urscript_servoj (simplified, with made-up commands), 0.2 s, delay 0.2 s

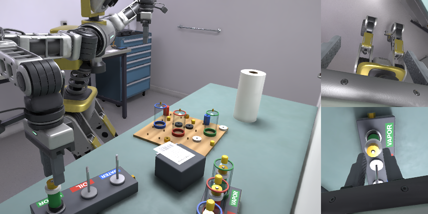R joints 79 121 -83 76 -84 89 -93, 106 -704 125, 0 0 -100, -74 67 0, 30. L joints 125 40 -82 127 -50 97 -89, 255 115 287, 0 0 -100, 0 -100 0, 110. Torso joints 379. Base. Camera 311 -1145 476, 2 92 -39, 100 0 5
right: servoj([1.3740, 2.1177, -1.4438, 1.3333, -1.4628, 1.5529, -1.6147])
right: rq_move(186)
left: servoj([2.1848, 0.7035, -1.4312, 2.2118, -0.8680, 1.6944, -1.5526])
left: rq_move(0)
set_torso([0.379])
set_base([0.000, 0.000, 0.0000])

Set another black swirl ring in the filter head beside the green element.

right: servoj([1.3449, 2.1412, -1.3483, 1.6366, -1.4500, 1.5925, -1.3304])
left: servoj([2.1871, 0.7022, -1.4296, 2.2084, -0.8652, 1.6969, -1.5532])
set_torso([0.378])
set_base([0.000, 0.000, 0.0004])
